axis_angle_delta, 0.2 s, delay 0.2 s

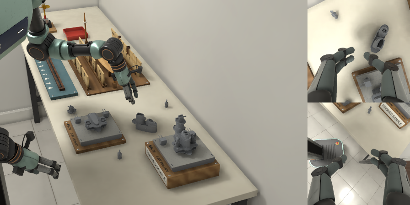R 300 -201 139, 25 55 -79, 97 -11 23, 57, tips 0 -38 145, 12 37 147, -12 37 147. L 415 348 107, 29 15 -94, 23 -97 -9, 22, tips 0 21 145, 12 -18 146, -12 -18 146. Base. Camera 880 -1172 1041, -21 83 -52, 97 25 1

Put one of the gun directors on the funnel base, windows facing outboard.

right position: 0.0 0.0 0.0; gripper: 5.7; thumb: 0.0 0.0 0.0; index: 0.0 0.0 0.0; middle: 0.0 0.0 0.0
left position: 2.8 3.4 0.1; rotation: 0.11 -0.05 0.99 17.2; gripper: 2.5; thumb: 0.0 0.1 0.1; index: 0.0 -0.2 0.1; middle: 0.0 -0.3 0.1
base: 0.0 0.0 0.0
